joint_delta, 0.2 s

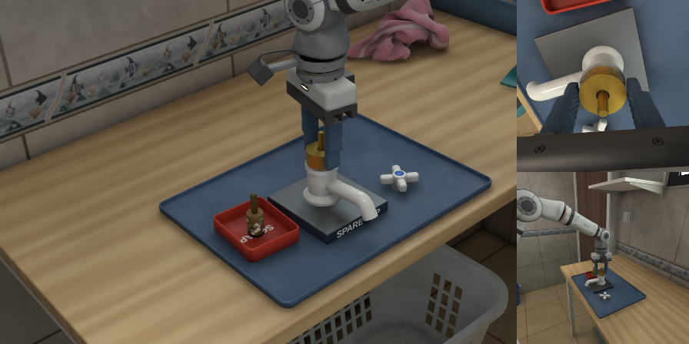R joints 14 33 86 0 62 112, 633 -147 99, 0 0 -100, 80 -60 0, 46. Torso joints 398. Camera 247 750 698, 40 -74 -54, -89 -45 -6

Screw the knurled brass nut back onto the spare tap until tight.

R500500500500500495511
